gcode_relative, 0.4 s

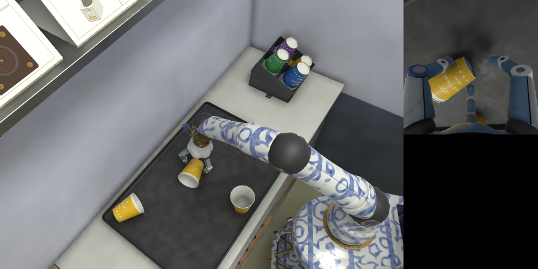R 588 -175 54, 17 -3 -99, -95 -27 -15, 75, tips 0 -45 147, 40 23 147, -39 23 146. Base. Camera 399 397 1111, 15 -54 -83, -98 -16 -7

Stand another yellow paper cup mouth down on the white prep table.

G91 G1 X2.6 Y-0.1 Z-14.2 A0.0 B0.0 C0.0 S64.3
M100 (thumb) 0.0 5.0 -0.3
M100 (index) -4.5 -2.5 -0.3
M100 (middle) 4.4 -2.4 -0.3
